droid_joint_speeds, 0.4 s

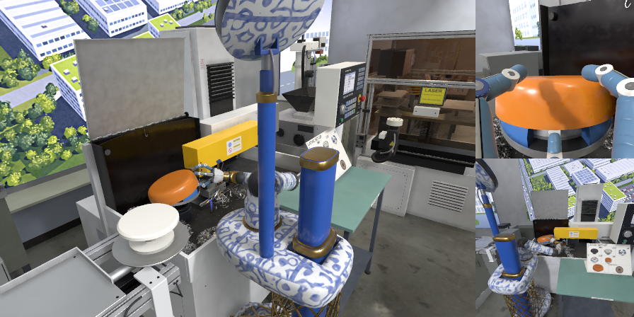R joints 87 112 79 86 5 47 3, 605 -153 273, 70 69 18, 67 -56 -50, 79, tips 0 -46 146, 39 23 146, -44 25 147. Torso joints 559. Base. Camera -497 815 947, 59 -71 -38, -78 -63 -4

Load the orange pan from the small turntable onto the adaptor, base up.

[0.00, -0.08, -0.13, -0.04, 0.18, 0.06, -0.15, 0.35, 0.000, -0.025, 0.000, 0.021, 0.011, 0.000, -0.019, 0.011, 0.001, 0.002, 0.000, 0.000, 0.000]
